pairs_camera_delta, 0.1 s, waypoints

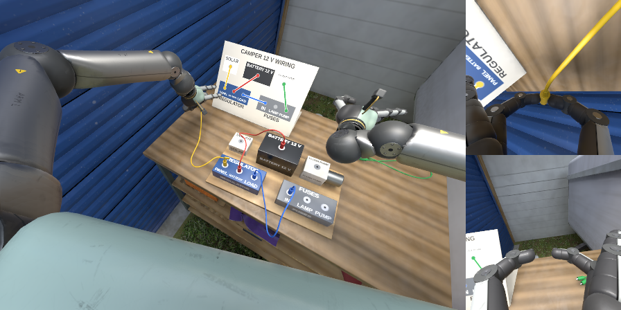R 380 -156 562, 55 -59 60, 83 49 -28, 24, tips 0 -21 129, 23 101 131, 0 20 130, -23 102 129. L -155 -228 854, 5 6 100, -84 55 2, 9, tips 0 15 128, 23 -104 128, 0 -11 131, -23 -104 128. Base. Head 13 56. Camera 678, 0 -56 -83

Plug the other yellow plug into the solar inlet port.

R: position x=+0 y=+0 z=+0 rotation rx=-0.2 ry=-0.3 rz=+0.0 grip=+1 thumb thumb_x=+0 thumb_y=+0 thumb_z=+0 index index_x=+0 index_y=+3 index_z=-3 middle middle_x=+0 middle_y=+1 middle_z=+0 ring ring_x=+0 ring_y=+0 ring_z=+0 | L: position x=+20 y=-1 z=-66 rotation rx=-8.6 ry=+9.6 rz=-13.4 grip=-9 thumb thumb_x=+0 thumb_y=-12 thumb_z=-8 index index_x=+0 index_y=-1 index_z=+0 middle middle_x=+0 middle_y=+22 middle_z=-16 ring ring_x=+0 ring_y=+0 ring_z=+0 | base forward=+0 left=+0 turn_left=+0.0 | head pan=-0.4 tilt=+0.0
